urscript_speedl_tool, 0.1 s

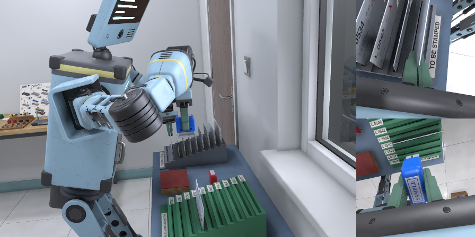R -4 311 1012, 1 100 1, 6 1 -100, 26. L -89 568 1712, 8 71 -70, -100 4 -6, 0. Base. Camera 681, -2 27 96, 100 8 0

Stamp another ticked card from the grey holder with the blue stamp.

speedl(in_tool([0.000, 0.000, 0.000, 0.00, 0.00, 0.00]), a=5) # right
rq_move(255) # right
speedl(in_tool([0.122, 0.037, 0.059, -0.23, -0.06, -0.43]), a=5) # left
rq_move(254) # left
set_base([0.000, 0.000, 0.00])
